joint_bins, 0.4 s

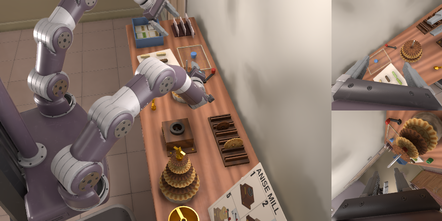R joints -19 54 9 83 -60 -56 -27, 591 159 213, 40 89 -24, -58 4 -81, 42. L joints 31 28 22 64 -136 -50 -118, 605 378 299, 58 -27 -77, -76 -52 -39, 94. Torso joints 775. Base. Camera 96 -701 1035, 27 63 -73, 90 -43 -3

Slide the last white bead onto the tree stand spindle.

127 120 137 143 167 104 148 114 128 128 128 128 128 128 128 255 128 128 128 128
